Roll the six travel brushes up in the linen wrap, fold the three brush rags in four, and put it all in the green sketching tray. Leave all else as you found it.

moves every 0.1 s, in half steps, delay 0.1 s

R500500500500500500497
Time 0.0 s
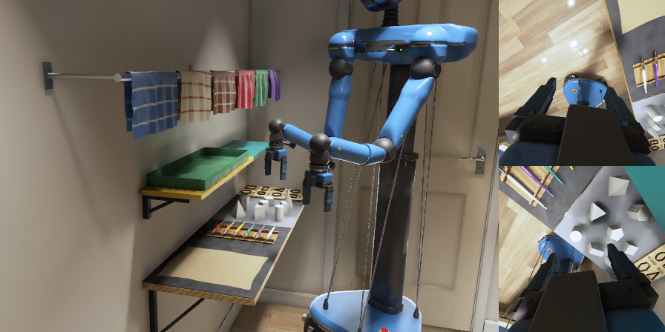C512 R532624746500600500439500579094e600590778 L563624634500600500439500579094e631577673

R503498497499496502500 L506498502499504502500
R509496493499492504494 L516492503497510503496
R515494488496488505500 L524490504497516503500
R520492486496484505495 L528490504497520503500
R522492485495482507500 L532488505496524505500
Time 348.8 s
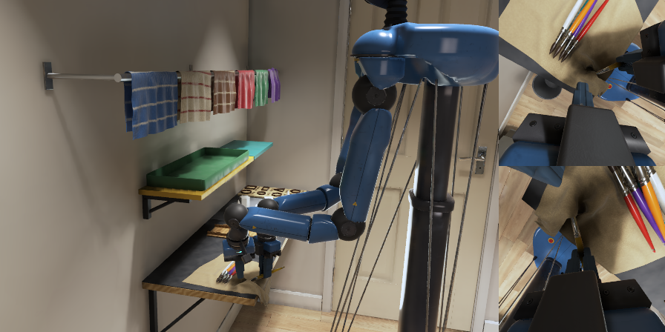C512 R516673594499600499441500581010e586603634 L494663577505596529600493505000e568606546

R508498488500520500500 L488510521497530508500
R508498490500518500500 L489508519500526506500
R507500492500514500500 L491508518500524506500
R507500492500512500500 L493506514498520506500
R505500493500510500500 L494504511499516504500
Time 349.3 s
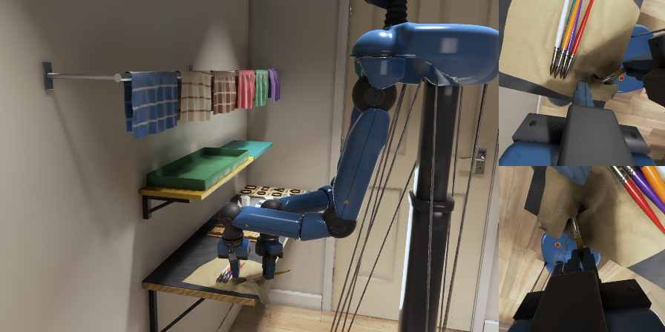C512 R518673592499600500455500589010e587603634 L491666582507596526598498480000e564605547

hold
hold
hold
hold
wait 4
R506500502 L500502506
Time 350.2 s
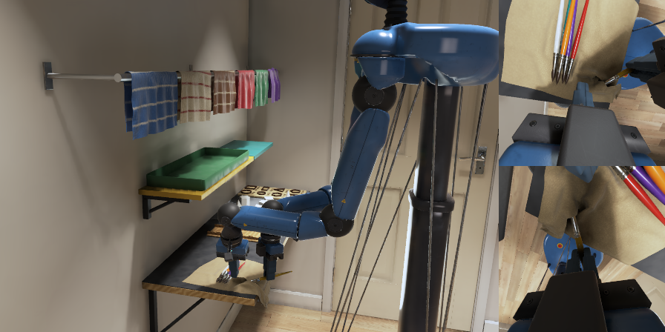C512 R519673591499600500458500591010e587603633 L490666584507597525596500473000e563605548

R510500501 L500506511503500499500
R512500502 L504508514504500499500
R512500502 L504510514504500499500
R510500501497502501500 L504512514
R508502501 L502512511
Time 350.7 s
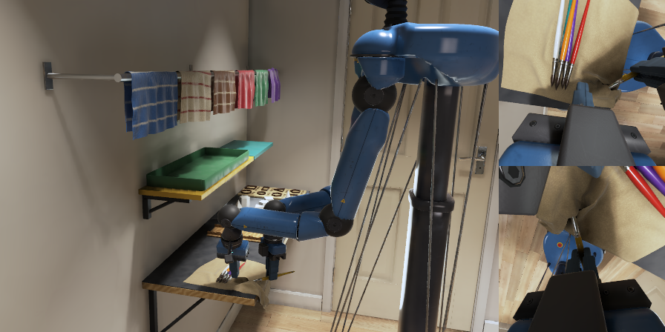C512 R521673591498600500458500591010e589604635 L491668586508596527596500473000e563605548

R504502501500500500500 L504514508
L502514505502500501500
R500498500 L501514504
L501516503
L501512503
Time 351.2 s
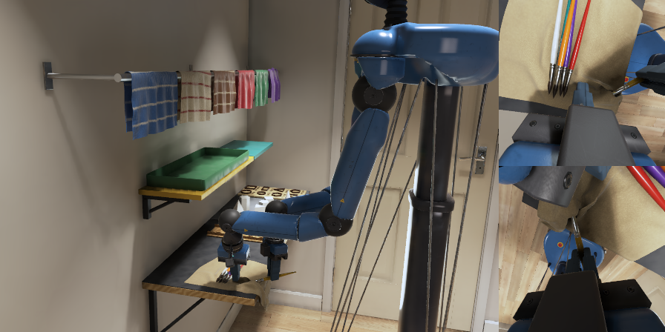C512 R522673591498600499459500591010e590604635 L491672589508596528596500473000e563605549

L501508503
L499504502
L500502500
hold
hold
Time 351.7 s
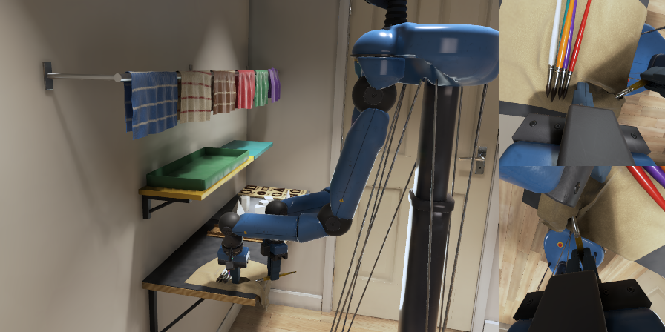C512 R522673591498600499459500591010e590604635 L491675589508596528596500473000e562605549

hold
L499502502
L501504503
L501506503
hold
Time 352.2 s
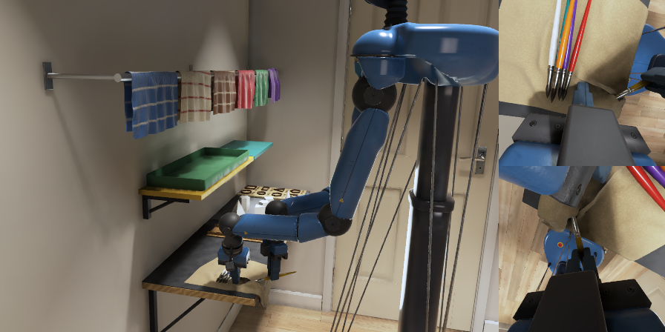C512 R522673591498600499459500591010e590604635 L491675589507596528596501473000e562605549

L502508501
L502510501
hold
hold
hold
hold
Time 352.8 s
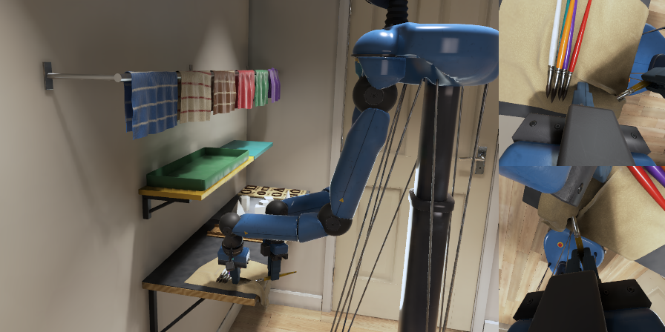C512 R523673591498600499459500591010e590604635 L491675589507596528596501473000e562605549

hold
L503512503
hold
L502510501
hold
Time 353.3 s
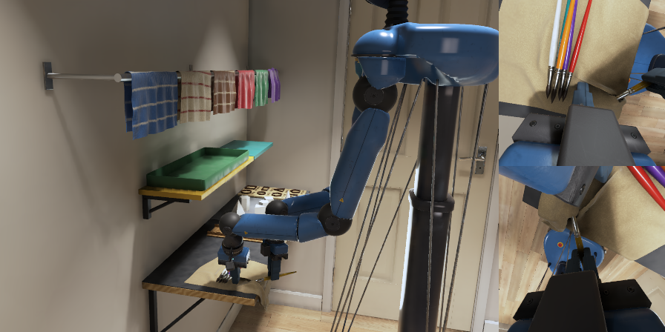C512 R523673591498600499459500591010e590604635 L491675590507596528596501473000e562605549

R502500501 L502512501
R504500499500502500500
R506500500500504500500
R508500501
R509502499501504498500
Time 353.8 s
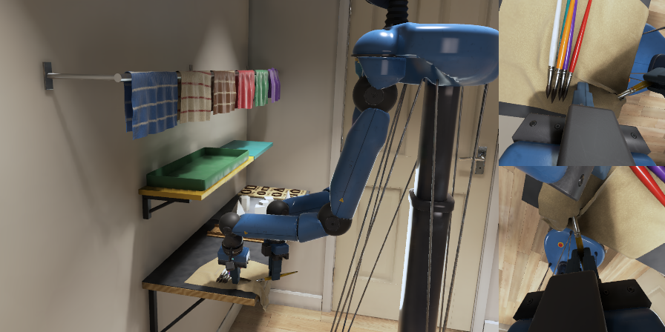C512 R523673591498600499461500592011e591604636 L491675590507596528596501473000e562605549

R511502500501504498500
R513500500498504499500
R515502501
R517502500501502498500 L502512501
R519500500501504496500 L500510500500500500500
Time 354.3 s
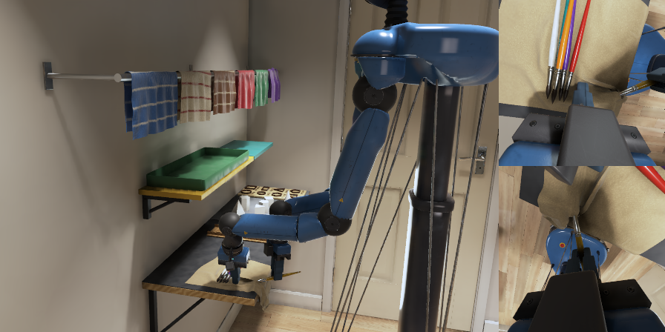C512 R525673591497600499465500594011e593605637 L492675590508596528596500473000e562605549

R519502500
R519502500499502497500
R497500501500500500500
R493500502501498498500
hold
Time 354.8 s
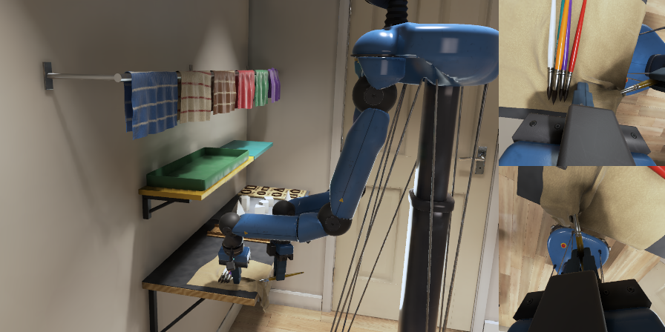C512 R527673591497600499469500595011e594605637 L492675590509596528596499473000e562605549

hold
hold
hold
hold
R504502501499500497500
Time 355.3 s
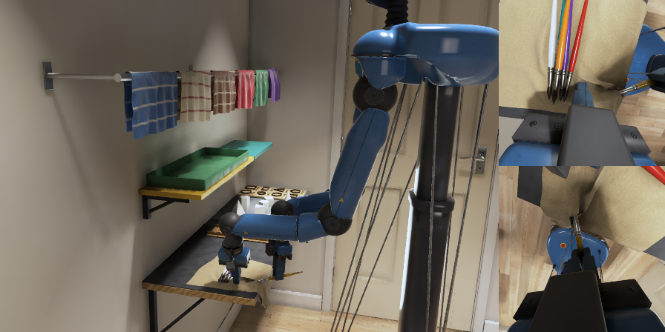C512 R526673591497600499468500595010e593605637 L492675590509596528596499473000e562605549

hold
R502502501
hold
hold
hold
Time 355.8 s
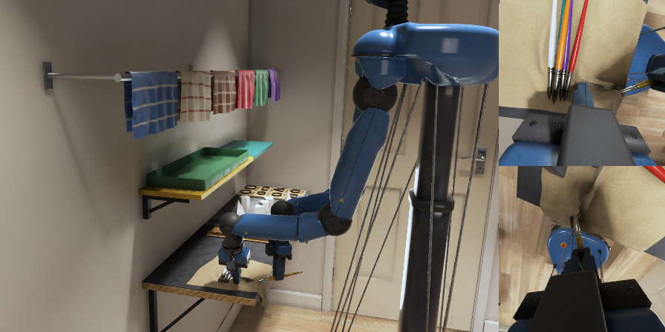C512 R526673591498600499469500595010e593605637 L492675590509596528596499473000e562605549

hold
hold
hold
hold
hold
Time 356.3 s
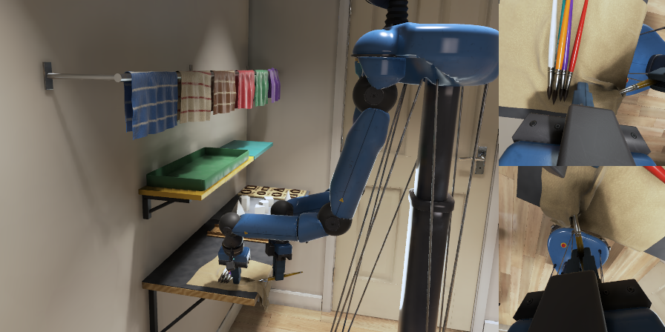C512 R526673591498600499469500595010e593605637 L492675590509596528596499473000e562605549

hold
hold
hold
hold
hold
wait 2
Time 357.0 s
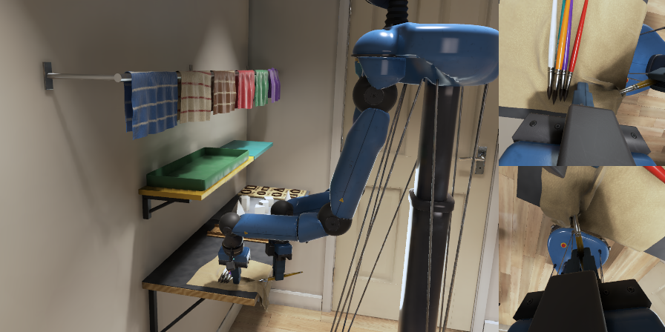C512 R526673591498600499469500595010e593605637 L492675590509596528596499473000e562605549

hold
hold
hold
hold
hold
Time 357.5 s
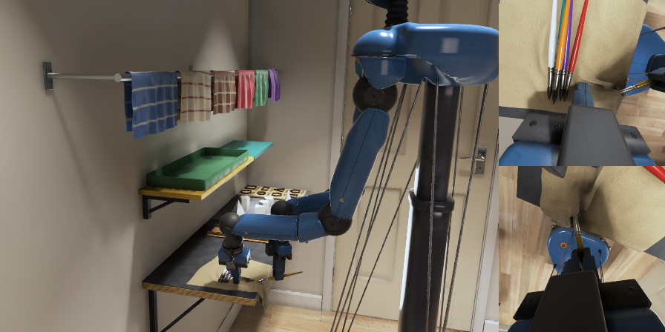C512 R526673592498600499469500595010e593605637 L492675590509596528596499473000e562605549

hold
hold
hold
hold
hold
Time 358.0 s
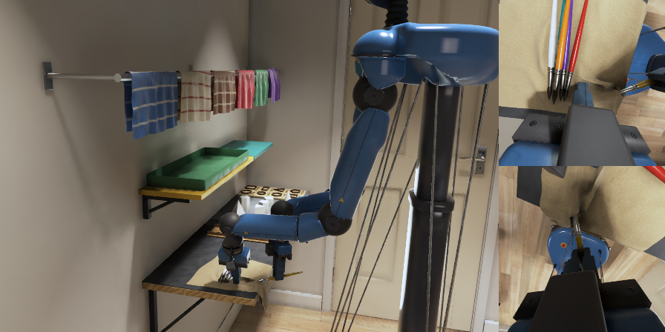C512 R526673592498600499469500595010e593605637 L492675590509596528596499473000e562605549

hold
hold
hold
hold
hold
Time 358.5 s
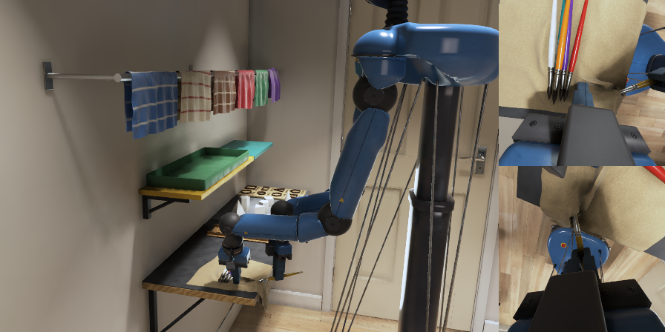C512 R526673592498600499469500595010e593605637 L492675590509596528596499473000e562605549

R498502499501492498500 L494506498506500500500
R492502499500484500500 L494504498513500498500
R489500500499480502500 L494502498515500499500
R487500500499480502500 L496500499515500499500
R489500502501480504500 L498500499514500496500
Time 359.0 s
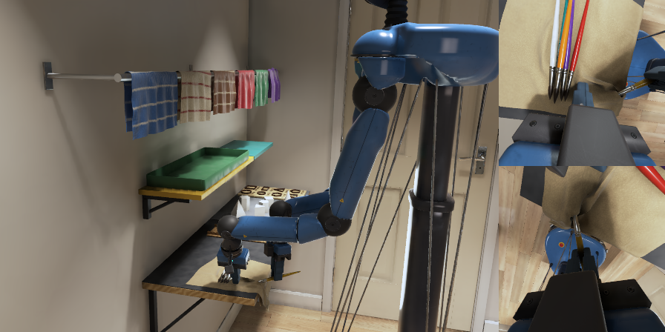C512 R525673592497600498460500592010e592605637 L492675589510593535596500473000e561605548

R490500505501480504500 L498500499511500498500
R490502505501480504500 L499502497511500498500
R490500505501480504500 L500502500510500497500
R491500507501480504500 L500502500507500498500
R491500507500480506500 L500502500507500498500
